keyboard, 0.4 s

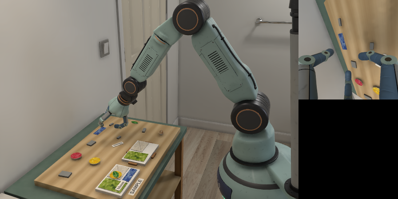R -194 580 1137, -51 81 30, 20 45 -87, 67, tips 0 -49 146, 31 18 138, -34 20 142. Base. Camera 683, -1 39 92, 100 3 0

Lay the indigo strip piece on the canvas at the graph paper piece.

> a34 f20 w34 k8 e7 l11 x17 thumb 0 14 -13 index 0 1 2 middle 2 -1 -3
